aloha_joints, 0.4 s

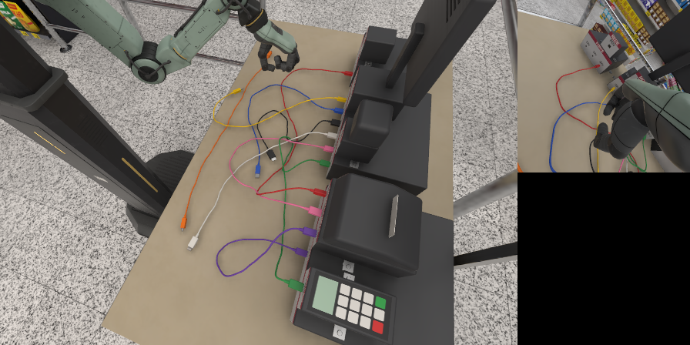R joints 66 19 109 -10 -94 -2, 292 -531 121, -16 0 -99, 33 -94 -5, 9, tips 22 37 129, 23 77 130, 8 53 89, -13 48 79. Torso joints 654. Base. Camera -345 -717 679, 42 19 -89, 33 -94 -5
[1.149, 0.337, 1.897, -0.169, -1.647, -0.029, 0.07, 0.022, 0.037, 0.129, 0.023, 0.077, 0.130, 0.008, 0.053, 0.089, -0.013, 0.048, 0.079, 0.654, 0.000, 0.000, 0.000]

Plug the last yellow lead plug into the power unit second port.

[1.136, 0.241, 2.033, -0.208, -1.698, 0.262, 0.08, 0.022, 0.037, 0.129, 0.024, 0.077, 0.130, 0.008, 0.053, 0.089, -0.013, 0.048, 0.080, 0.654, 0.000, 0.000, 0.000]
